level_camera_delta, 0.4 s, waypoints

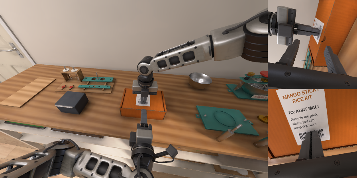R 51 390 336, 0 100 1, 100 0 -8, 2. L 40 358 216, 9 17 98, -1 98 -17, 54. Base. Head 0 42. Camera 484, 0 67 74, 100 0 0

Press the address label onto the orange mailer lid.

R499501499500500500504 L500500500 B500500500
